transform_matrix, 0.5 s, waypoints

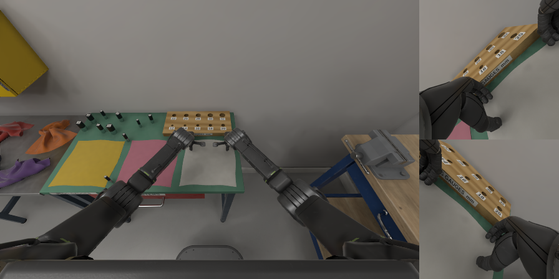R 607 -88 833, 0 0 -100, 100 0 0, 37, tips 13 15 105, 18 64 105, 3 64 105, -10 65 102, -23 66 92. L 609 92 833, 0 0 -100, -100 0 0, 37, tips 12 -14 105, 18 -64 105, 3 -64 105, -10 -65 102, -23 -66 92. Base. Head 0 52. Camera 128 0 1496, 61 0 -79, 0 -100 0
right matrix: 0.003 1.000 0.003 0.607 1.000 -0.003 -0.001 -0.088 -0.001 0.003 -1.000 0.833; gripper: 0.037; thumb: 0.013 0.015 0.105; index: 0.018 0.064 0.105; middle: 0.003 0.064 0.105; ring: -0.010 0.065 0.102; little: -0.023 0.066 0.092
left matrix: 0.000 -1.000 0.002 0.609 -1.000 0.000 0.002 0.092 -0.002 -0.002 -1.000 0.833; gripper: 0.037; thumb: 0.012 -0.014 0.105; index: 0.018 -0.064 0.105; middle: 0.003 -0.064 0.105; ring: -0.010 -0.065 0.102; little: -0.023 -0.066 0.092
base: 0.000 0.000 0.000
head: 0.000 0.908

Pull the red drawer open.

right matrix: 0.003 1.000 0.000 0.607 1.000 -0.003 0.000 -0.089 0.000 0.000 -1.000 0.831; gripper: 0.000; thumb: 0.014 0.033 0.099; index: 0.018 0.053 0.103; middle: 0.003 0.057 0.104; ring: -0.010 0.059 0.102; little: -0.023 0.060 0.092
left matrix: 0.000 -1.000 -0.002 0.608 -1.000 0.000 0.003 0.093 -0.003 0.002 -1.000 0.830; gripper: 0.000; thumb: 0.015 -0.035 0.098; index: 0.018 -0.052 0.103; middle: 0.003 -0.056 0.104; ring: -0.010 -0.058 0.102; little: -0.023 -0.060 0.092
head: -0.002 0.908
